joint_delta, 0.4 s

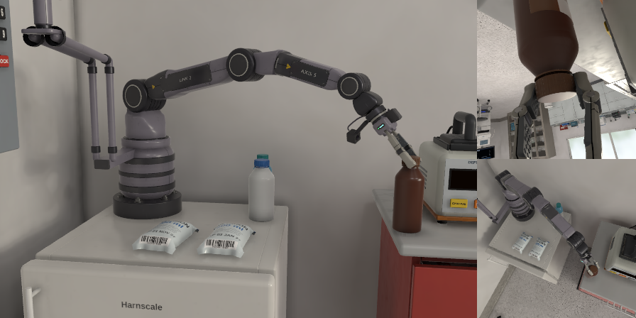R joints 25 72 34 0 33 0, 690 -320 231, 60 -28 -75, 42 91 0, 34. Camera 484 -1396 406, -15 97 -17, 99 15 0

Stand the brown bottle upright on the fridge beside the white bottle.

R498373710500416499466
